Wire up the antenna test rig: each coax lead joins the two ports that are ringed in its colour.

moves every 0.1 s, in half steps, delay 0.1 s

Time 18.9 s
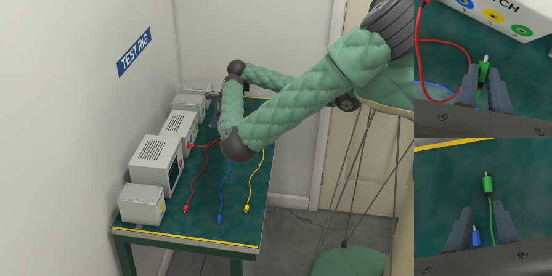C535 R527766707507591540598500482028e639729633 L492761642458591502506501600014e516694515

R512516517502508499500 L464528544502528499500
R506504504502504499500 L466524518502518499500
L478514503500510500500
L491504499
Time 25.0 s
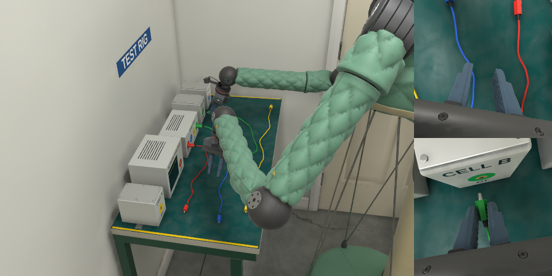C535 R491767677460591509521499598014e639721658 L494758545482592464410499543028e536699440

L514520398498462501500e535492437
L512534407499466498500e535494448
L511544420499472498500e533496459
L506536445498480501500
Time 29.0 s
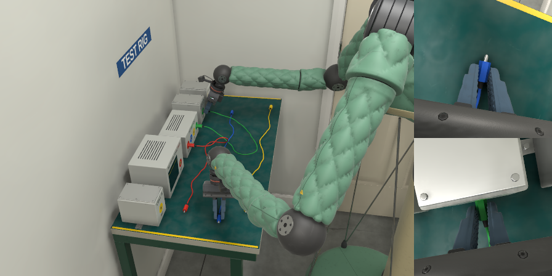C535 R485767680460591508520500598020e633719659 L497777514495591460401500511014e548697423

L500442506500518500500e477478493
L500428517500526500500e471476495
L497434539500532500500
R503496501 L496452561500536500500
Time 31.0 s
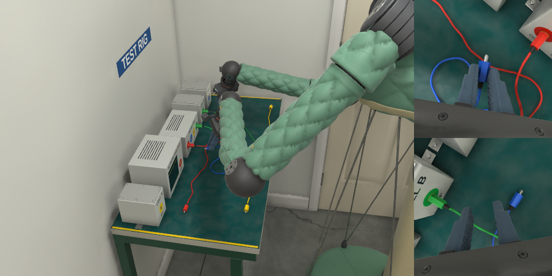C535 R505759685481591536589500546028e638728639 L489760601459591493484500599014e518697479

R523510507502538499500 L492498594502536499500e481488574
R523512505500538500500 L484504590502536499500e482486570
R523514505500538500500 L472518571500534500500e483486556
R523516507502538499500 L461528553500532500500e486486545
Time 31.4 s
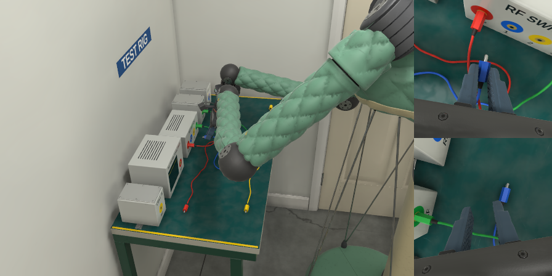C535 R510762686492591540598500519028e636729632 L486762620459591504510501599014e514695493

R523516505502536499500 L464524529502522499500e491490529
R523516505500538500500 L474518511502512499500e495494516
R522518503500536500500 L487506500
R518516504502532499500 L495500498501502502500
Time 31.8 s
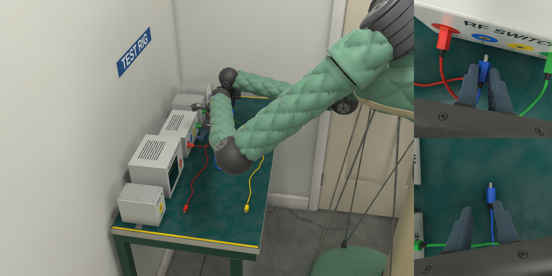C535 R514766688504591541600500492028e633729626 L480767624460591509521500598014e513693495

R515512501502524499500
R510506503500514500500
R505502502500506500500 L503496501
hold
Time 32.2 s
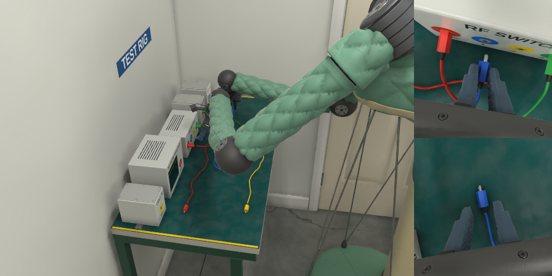C535 R516769688509591541598500479028e631729624 L479767624460591509522500598014e513693495

hold
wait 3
R501498497 L501496497
R499498496
R499498498 L501496497
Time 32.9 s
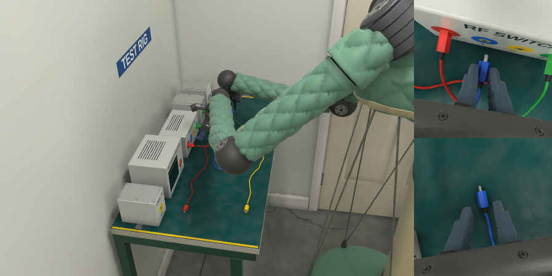C535 R516769688509591541598500479028e630729623 L479766624460591509522500598014e513693495

hold
hold
R503504503 L497500497
R504514507501500502500e494496513 L490500495499500498500
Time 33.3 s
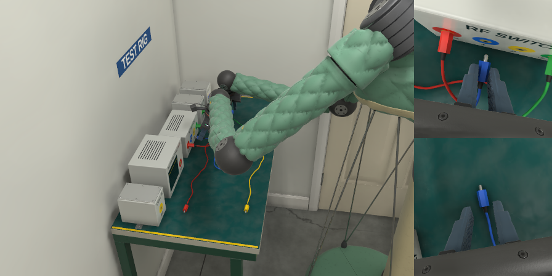C535 R516769688509591541598500480028e630729623 L479767624460591509522500598014e513693495

R506528513e494496515 L485500494
R505536515e492494513 L485498499500502500500
R505530515 L486498503
R505518509 L489498504
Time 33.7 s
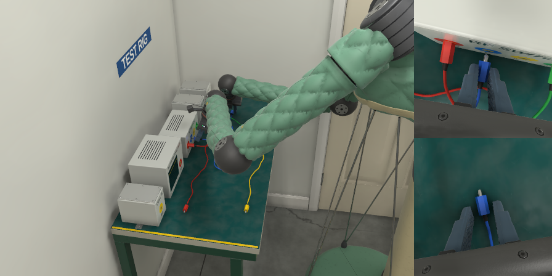C535 R516776691508591541598500479028e631729625 L475767623460591509523500597014e512692495

R504508505 L486498503
R503500501500500500472 L484496501
R502496499 L478496503
L476496504
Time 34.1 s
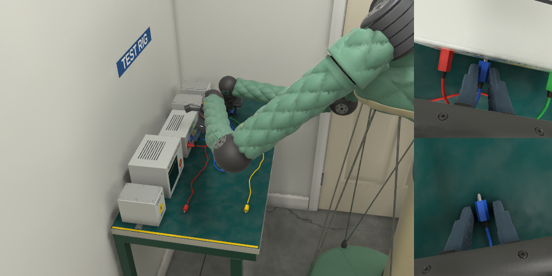C535 R517777692508591541598500479022e632729626 L473767624462592509523500597014e511691496

hold
hold
L492496501
L500496500
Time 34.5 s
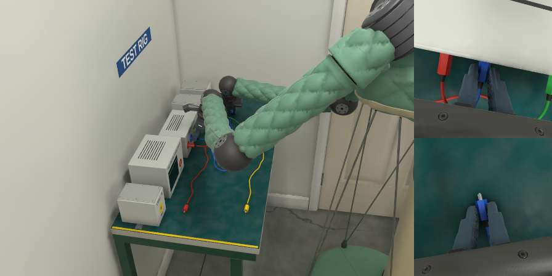C535 R517777692509591541598500479014e631729626 L472767624462592509523500597014e511691497

L502496499
L504496499
L506496498
hold
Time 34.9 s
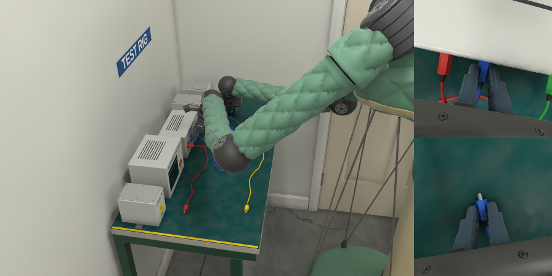C535 R517777692509591541598500479014e631729626 L472767624461591509523500597014e512692496

hold
R502484499501496502500 L504496499500500500514
R500470500501492502500
R499452503500482500500
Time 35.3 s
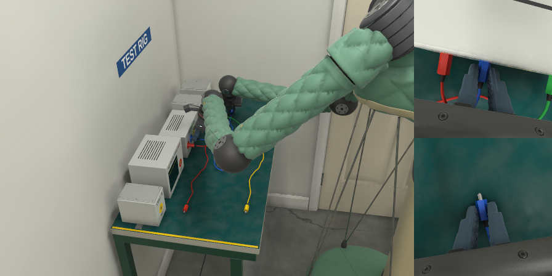C535 R517775692507591541598501482014e633729626 L472767624460591509523500597022e512692496

R498440507500472500500
R496448512500468500500
R494464515500464500500 L504496499
R493474515500462500500 L510486499500496500500
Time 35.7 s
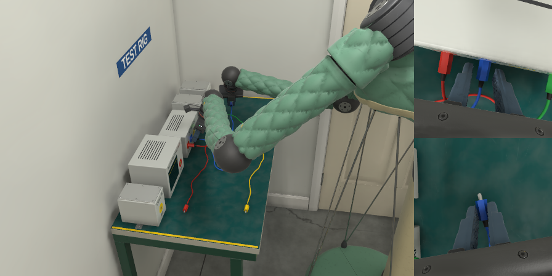C535 R515765694497591542600500506014e637729632 L473767624460591509523500597028e512692496

R493478517500462500500e515490550 L519474494500494500500e496496506
R493484517500464500500e513490550 L530454483500486500500e494496496
R493486517500464500500e512490547 L536440469500478500500e499500485
R493488517499462503500e512488547 L529452448500470500500e506506475
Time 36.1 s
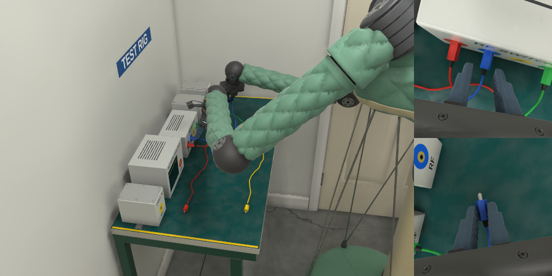C535 R513762698486591540594500533014e643728642 L478758620460591505512500599028e511691492

R493490515499464503500 L509476429500464500500e509508465
R493494515500464500500 L496492421500462500500
R491494516500462500500 L491500418500462500500
R493494515500464500500 L488502417501464502500
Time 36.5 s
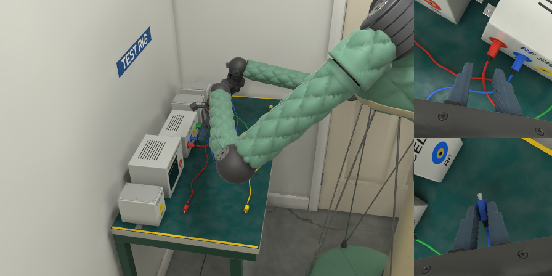C535 R511761701475591534581500558014e647725651 L479756604460591494485499599028e514694482

R493496517500464500500 L490500417501464502500e513508458
R491496518500462500500 L492500416500462500500e511504458
R491498516500462500500 L493500418500462500500e514506461
R491500516500462500500 L493500418501462502500e516506461
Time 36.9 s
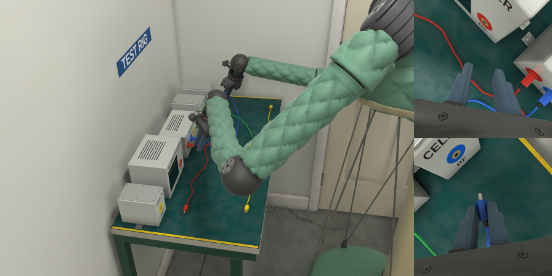C535 R509760705467591526562500578014e650721661 L476756587462591484458499591028e517695471

R488500515499462503500 L493502418501462502500e516506461
R484500516499464503500 L493500418500462500500e517504463
R482506517500464500500 L493502418500462500500e519504462
R475512515500466500500 L492500420500464500500e517504463
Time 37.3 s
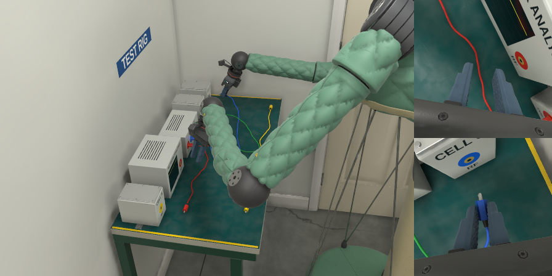C535 R506762709461591516538500592014e651717670 L475757569468591475434498575028e522696460

R468520513500468500500 L493500418500464500500e519504462
R469520509500478500500 L494502420500462500500e519502464
R474514505500488500500 L494506420501462502500e518502466
R487508500 L490512421501464502500e519504468
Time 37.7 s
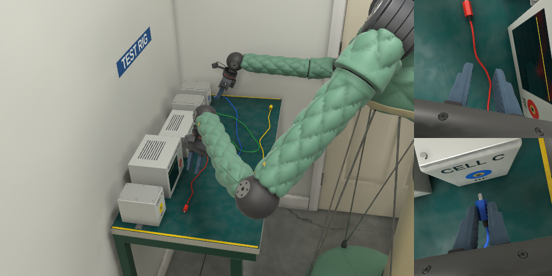C535 R499767711459591509521500598014e645713673 L473758552476591467416497554028e526696450

L488520422500464500500e520504472
R502496499501500502500 L485532427500464500500e519506481
L482540434500468500500
L484534453501476502500
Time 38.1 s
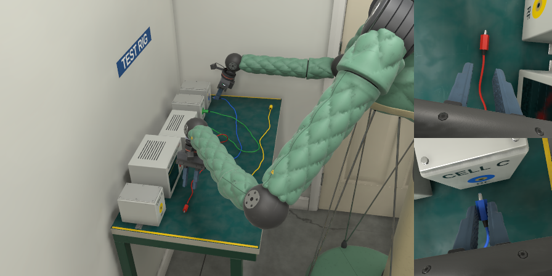C535 R498767711458591509521500598014e644714673 L469765536485592463405497530028e531697443

L490522472501486502500
L496510489500494500500
hold
hold
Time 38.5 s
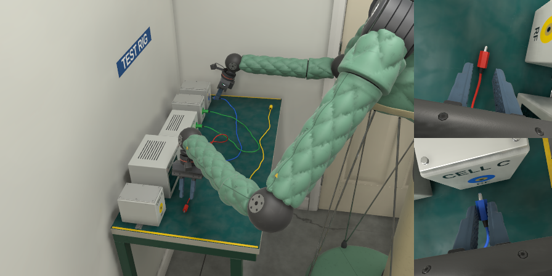C535 R498767711458591509521500598014e644713673 L467769532488592462403497524028e533698442

hold
hold
R500496506 L501504496
R495496510499498498500 L499514492
R489494510 L497530486500498500500
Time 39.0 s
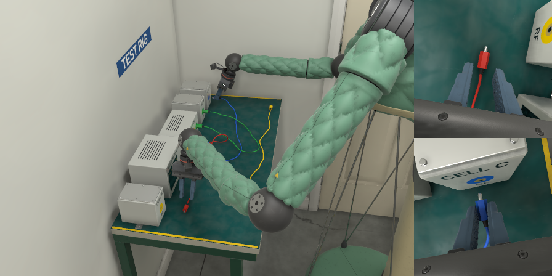C535 R498767712459591508520500598014e643713674 L467770531488592462403497524028e533698442

R486496507 L496538482
R487498505 L497532484
R489496504 L499520490501500502500e497502510
R487496505 L501508496
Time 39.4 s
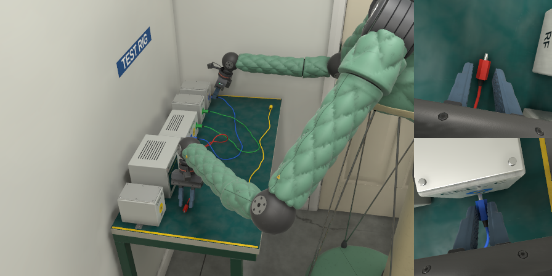C535 R494767714459591508520500598014e639712674 L466778528488592462403497523028e534699442

R484496503 L502498499501500502472
R480496505
R479496505
R480496505
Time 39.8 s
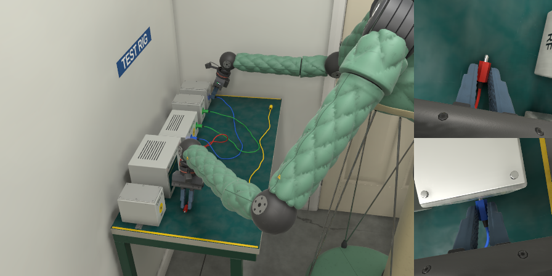C535 R492767714461592507520501598014e635711674 L466778528487592462403496523014e534699442

R489496504503500503500
R494496502
R503496501
R504496501
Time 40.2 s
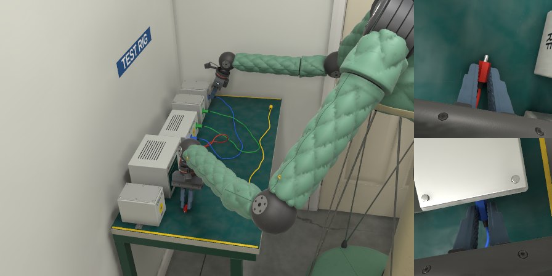C535 R492767714460591508520500598014e636711674 L466778528488592462403496523014e534699442

R506496498 L500498500500500500500
L501498497
hold
hold
hold
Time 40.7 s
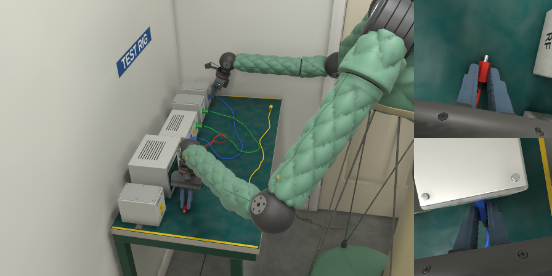C535 R492767714459591509520500598014e637711674 L466778528488592462403496523014e534699442

R506496498500500500514 L506484498500504500500
L508468499500508500500
L511446502500516500500
L516432509500526500500
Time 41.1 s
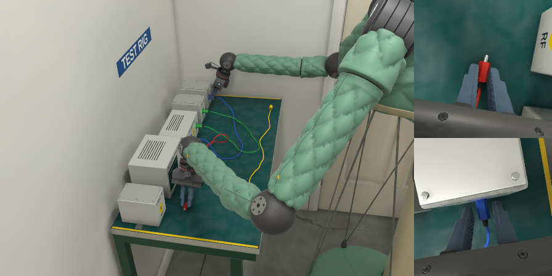C535 R493767714460591509520499598028e637711674 L467772528485592463404496529014e534697439

L516438522497532499500e475474494
R503496501 L513458532497534499500
R508486499498502501500 L512474540499536498500
R520474497498506501500 L512482547500538500500
